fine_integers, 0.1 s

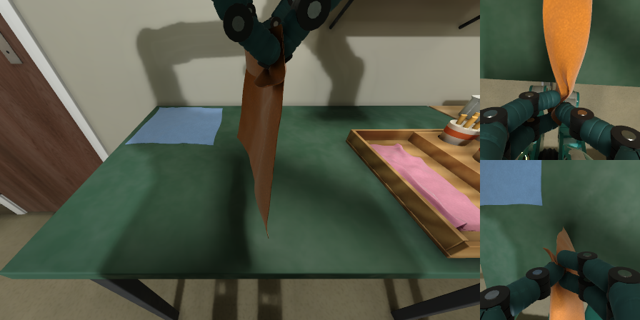R 526 -27 264, 0 20 -98, 0 -98 -20, 0, tips 0 -5 143, 12 5 146, -12 6 145. L 326 -23 263, 0 1 -100, 0 -100 -1, 0, tips 0 4 142, 12 -8 145, -12 -7 144. Base. Head 0 40. Camera 193 0 273, 76 0 -64, 0 -100 0
52550,-2738,26392,-29367,58,-42,0,0,-516,14331,1152,550,14552,-1151,578,14536,32626,-2341,26276,-31364,-74,-42,0,0,441,14227,1152,-787,14479,-1152,-689,14448,0,0,0,10,7001

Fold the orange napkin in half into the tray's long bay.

52551,-2738,26392,-29367,57,-42,0,0,672,13727,1152,-443,14107,-1151,-510,14026,32627,-2341,26277,-31364,-74,-42,0,0,-539,13728,1152,157,14071,-1152,96,14118,0,-126,0,-7,7001
